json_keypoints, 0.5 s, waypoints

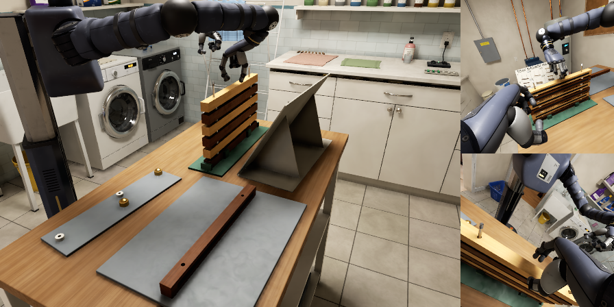R 540 -288 267, -1 1 -100, -61 80 2, 39, tips 15 20 124, 23 74 126, 6 74 125, -10 41 64, -21 39 59. L 555 -24 304, -25 -46 -85, -56 79 -26, 19, tips 17 -23 106, 17 -70 108, 6 -44 74, -10 -40 66, -21 -39 60. Base. Camera 53 -1296 550, 38 81 -46, 90 -43 -1
{"right": {"points": [541.6, -289.6, 386.7, 557.8, -311.8, 266.2, 521.9, -264.7, 267.2], "thumb": [14.7, 20.0, 123.9], "index": [23.4, 74.0, 125.5], "middle": [6.0, 74.3, 124.9], "ring": [-9.5, 40.8, 63.7], "little": [-21.0, 38.8, 59.5]}, "left": {"points": [585.4, 30.9, 406.3, 544.5, -8.9, 299.0, 565.9, -39.3, 309.0], "thumb": [16.7, -23.4, 106.4], "index": [17.1, -70.1, 107.8], "middle": [6.0, -43.7, 74.4], "ring": [-9.9, -40.1, 66.0], "little": [-21.1, -39.1, 59.8]}, "base": [0.0, 0.0, 0.000]}

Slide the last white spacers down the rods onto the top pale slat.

{"right": {"points": [541.6, -289.3, 447.6, 557.9, -311.9, 327.1, 521.6, -264.3, 328.1], "thumb": [14.9, 20.1, 123.9], "index": [23.4, 73.9, 125.6], "middle": [6.0, 74.9, 125.0], "ring": [-9.5, 39.8, 65.7], "little": [-20.7, 38.8, 59.0]}, "left": {"points": [585.1, 31.1, 406.5, 544.1, -8.4, 299.1, 565.7, -39.3, 309.3], "thumb": [16.6, -22.8, 106.5], "middle": [6.0, -43.8, 74.6], "ring": [-10.0, -40.0, 65.8], "little": [-21.6, -39.2, 59.3]}}
